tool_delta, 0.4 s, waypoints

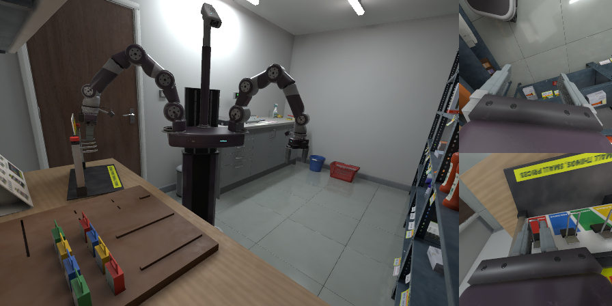R -675 257 997, -11 99 -8, 57 0 -82, 21. L 381 323 1061, 0 100 0, 95 0 31, 94. Base. Camera 438, 2 28 96, 100 -7 0

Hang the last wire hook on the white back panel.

R501500500500500500513 L500500500 B500500500
